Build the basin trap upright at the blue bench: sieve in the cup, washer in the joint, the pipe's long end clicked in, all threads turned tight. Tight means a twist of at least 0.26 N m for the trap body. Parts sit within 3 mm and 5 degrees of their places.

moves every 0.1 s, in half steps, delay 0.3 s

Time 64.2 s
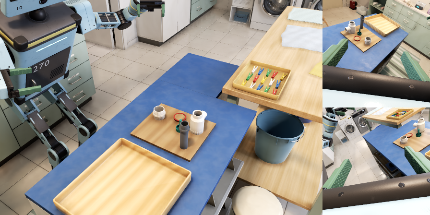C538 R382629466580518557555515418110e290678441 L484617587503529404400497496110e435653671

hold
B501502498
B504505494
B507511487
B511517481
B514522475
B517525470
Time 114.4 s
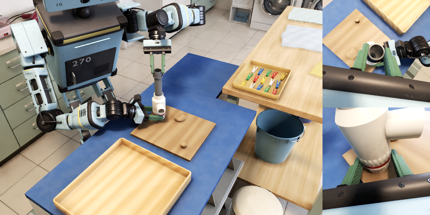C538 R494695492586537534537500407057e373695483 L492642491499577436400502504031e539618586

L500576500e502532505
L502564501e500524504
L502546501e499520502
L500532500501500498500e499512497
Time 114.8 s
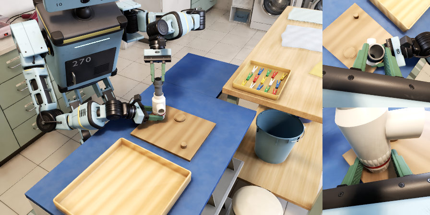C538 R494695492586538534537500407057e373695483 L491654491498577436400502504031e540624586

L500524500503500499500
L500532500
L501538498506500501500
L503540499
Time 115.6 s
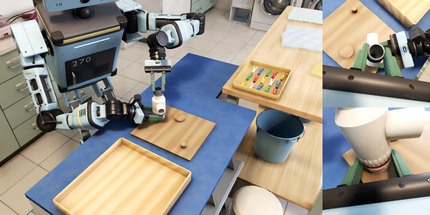C538 R494695492586538534536500407057e374695483 L491664491498575434400502505031e540629588

L502504501
L502494501504500500500
L500490500503500499500
L500490500
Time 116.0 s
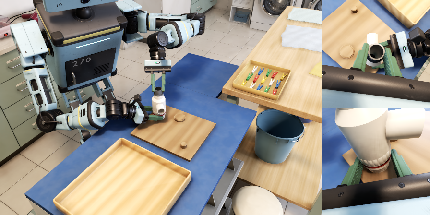C538 R494695492586537534536500407057e374695483 L491664491498575434400502504031e540629588

hold
hold
L502498501
L502500501
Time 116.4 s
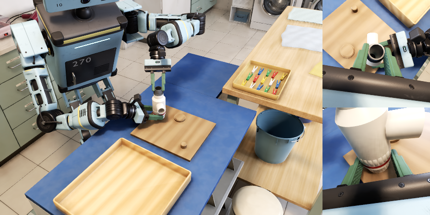C538 R494694492586537534537500407057e374695483 L491663491499576436400502504031e540628587

L502502501
L502504501500500500534
hold
L499500502501500498500
hold
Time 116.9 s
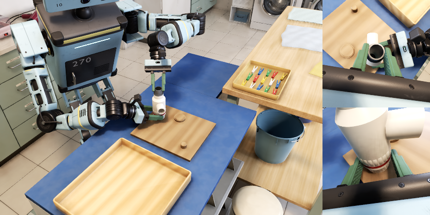C538 R494694492586537534537500407057e374695483 L491663491498576435400501504031e540628587

hold
L500502500
L500502500500498500500
L500502500508490502500
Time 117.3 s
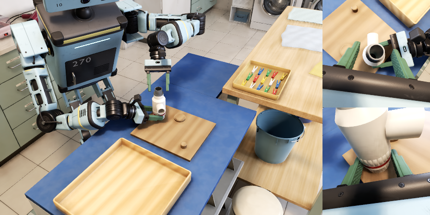C538 R494695492586537534537500407057e374695483 L491663491499576436400502504065e540628587

L500504500519478502500
L500506500531462504500e485472430
L501510503540450508500
L501510503545444513500
L500514504547442518494
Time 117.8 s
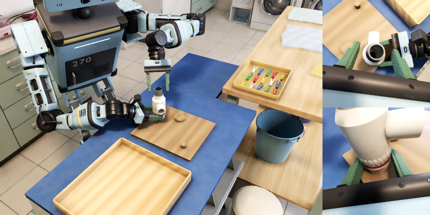C538 R494695492586538534537500407057e373695483 L492664491503581441400501496065e539627583

L500516504544442524500
L498518504539446525490e478498454
L499516502528458520500
L500510500517470515479
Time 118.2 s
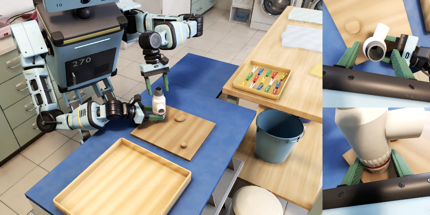C538 R494695492586537534537500407057e374695483 L492667492512596474409500458064e534623566

L501506503509484509500
hold
L500502500
hold
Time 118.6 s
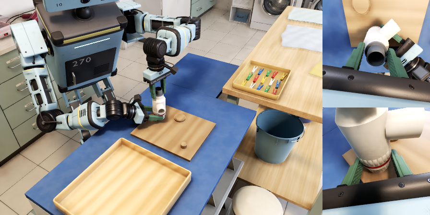C538 R494695492586537534537500407057e373695483 L492670492501600499428500431042e531623559

hold
L500502500500546500500
L500502500500590500500
L500502500503606499500
L500502500503608499500
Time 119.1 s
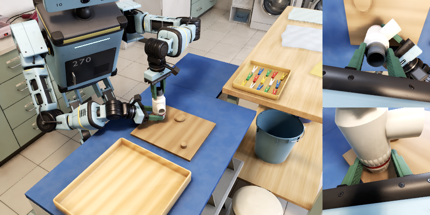C538 R494695492586537534537500407057e374695483 L492670492500600500429500429041e531623559

L502502501503608499500
L502502501501608498500e500498500
L502502501501608498500
L502502501501608498500
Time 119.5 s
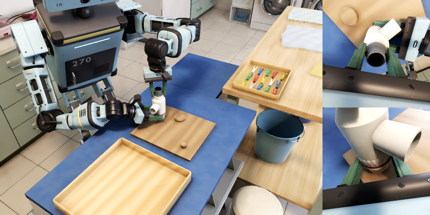C538 R494695492586537534536500407057e373695483 L491670492500600500400500494041e531625559

L503502499501608498500
L503502499501608498500
L503502499501608498500
L501502498501608498500e500498500
